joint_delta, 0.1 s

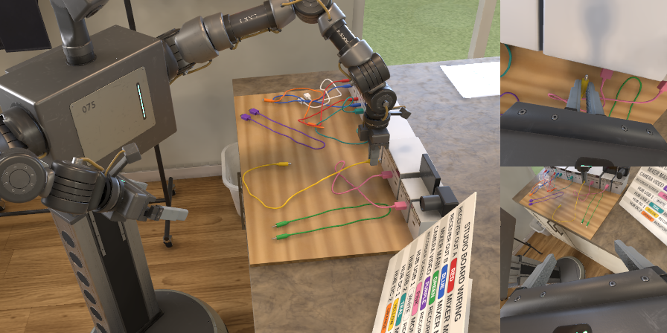R joints -38 130 47 127 -17 29 98, 433 -143 357, 5 75 -66, 100 -6 0, 110. L joints -62 137 19 84 -42 24 -8, 540 522 87, 1 1 -100, 68 -73 0, 11. Torso joints 825. Base. Camera 1078 -602 1028, -52 59 -62, 77 63 -6

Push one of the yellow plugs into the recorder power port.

L469503502471518501495497 B500500500
